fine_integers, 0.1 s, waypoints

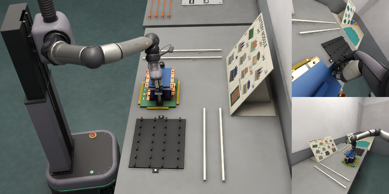R 505 -289 118, 2 1 -100, -5 -100 -2, 21, tips 12 22 104, 20 55 105, 6 57 105, -8 36 47. Base. Camera 451 -1626 1263, -1 74 -67, 99 -8 -9
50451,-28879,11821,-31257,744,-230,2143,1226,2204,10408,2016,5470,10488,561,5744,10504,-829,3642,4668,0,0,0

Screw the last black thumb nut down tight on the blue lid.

50049,-29148,11826,-31332,-1812,12,2664,1166,1900,10426,2026,5826,10499,566,6071,10513,-828,3650,4671,3,0,0
